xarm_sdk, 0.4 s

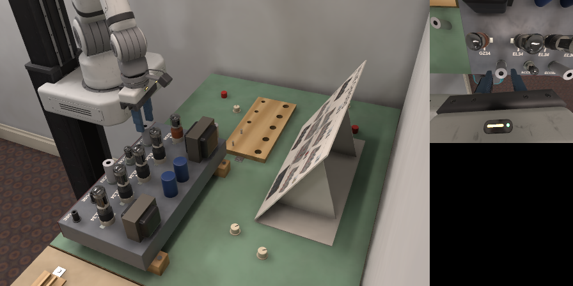R 323 -184 165, 0 0 -100, 10 -100 0, 41. Base. Camera 902 -896 795, -36 69 -62, 90 42 -6
arm.set_servo_cartesian([323.2, -184.1, 164.6, 179.9, -0.2, 5.6])
arm.set_gripper_position(320)
base.move(0.0, 0.0, 0.0)

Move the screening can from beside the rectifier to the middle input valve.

arm.set_servo_cartesian([322.3, -184.0, 134.0, 179.9, -0.2, 5.6])
base.move(-0.2, 0.0, 0.0)
